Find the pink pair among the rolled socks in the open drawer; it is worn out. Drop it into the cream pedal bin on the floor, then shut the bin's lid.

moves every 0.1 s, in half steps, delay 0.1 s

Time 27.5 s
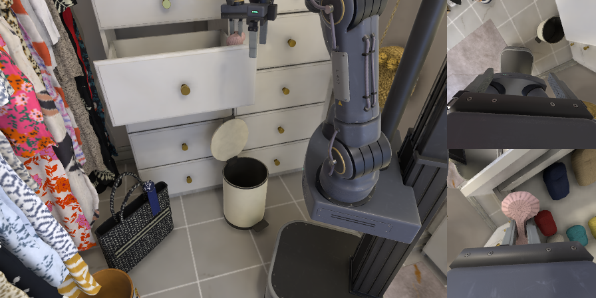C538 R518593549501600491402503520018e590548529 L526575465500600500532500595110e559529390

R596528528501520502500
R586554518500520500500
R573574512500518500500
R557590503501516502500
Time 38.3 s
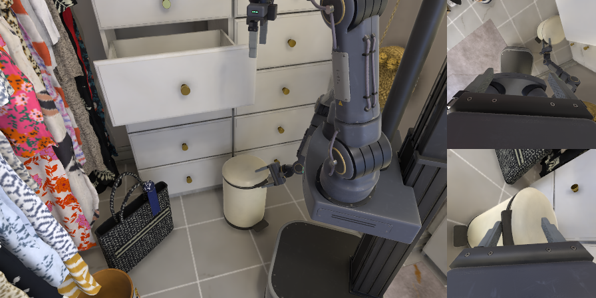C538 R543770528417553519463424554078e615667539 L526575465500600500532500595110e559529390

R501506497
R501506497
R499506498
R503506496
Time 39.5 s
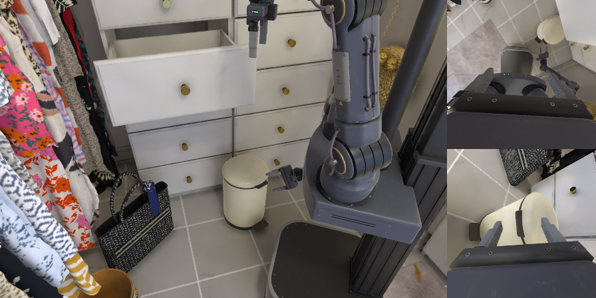C538 R556764516418553519463424554078e626667538 L526575465500600500532500595110e559529390

R499498498
hold
hold
hold
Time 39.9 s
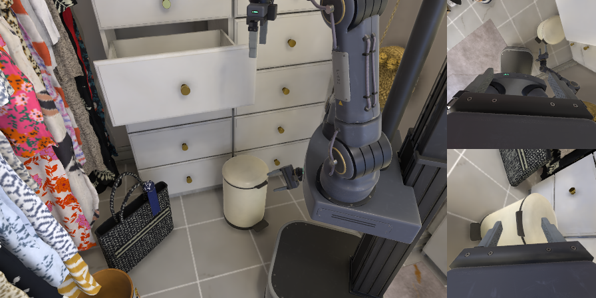C538 R557763516417553519464424554078e627666538 L526575465500600500532500595110e559529390

hold
hold
hold
hold
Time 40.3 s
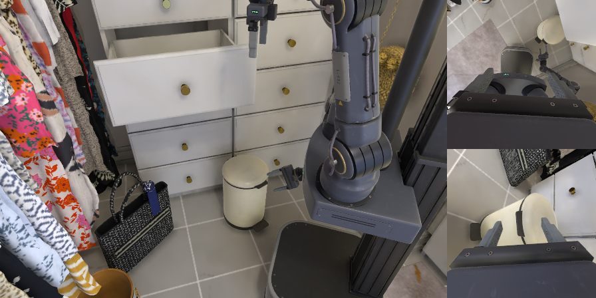C538 R557763516417553519464424554078e627666538 L526575465500600500532500595110e559529390

done
